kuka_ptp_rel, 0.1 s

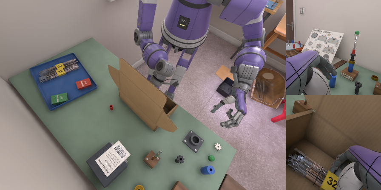R joints 26 2 -46 102 -29 -87 62, 396 7 18, 0 0 -100, 95 -30 0, 35, tips 15 21 124, 24 71 125, 6 71 125, -10 44 56. L joints -21 31 22 134 19 -32 67, 379 320 174, 58 -41 -71, -74 -63 -24, 54, tips 15 -12 124, 24 -81 125, 7 -81 126, -10 -40 66. Torso joints 467. Base. Camera 754 92 686, -51 -16 -85, -46 88 11

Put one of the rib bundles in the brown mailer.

R: GRIP(29.7)
R: SET_thumb({thumb_x -0.8, thumb_y -15.2, thumb_z 2.9})
R: SET_index({index_x 1.1, index_y 8.1, index_z 1.7})
R: SET_middle({middle_x -0.1, middle_y 6.9, middle_z 2.4})
